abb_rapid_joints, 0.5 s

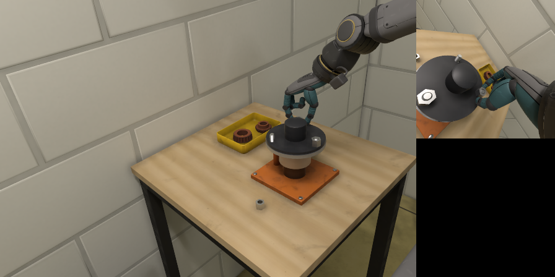R joints -32 -2 -40 119 25 31 -41, 470 -8 127, -2 0 -100, 97 25 -2, 12, tips 11 23 104, 14 58 105, 6 37 56. Torso joints 447. Base. Camera 67 561 504, 69 -52 -51, -65 -75 -12
MoveAbsJ [-32.1,-1.7,-40.1,119.0,24.6,31.2,-40.6], vmax, fine, tool0;
g_MoveTo 11.9;
Set_thumb [10.8,23.0,104.0];
Set_index [14.0,58.0,105.5];
Set_middle [5.6,37.1,55.8];
Set_torso [447.1];
Set_base [0.0,0.0,0.0];

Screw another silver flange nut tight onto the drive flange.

MoveAbsJ [-14.3,24.9,-37.5,91.0,51.2,83.6,-115.3], vmax, fine, tool0;
g_MoveTo 12.9;
Set_thumb [12.5,21.5,105.0];
Set_index [13.0,57.9,105.4];
Set_middle [5.6,36.7,61.8];
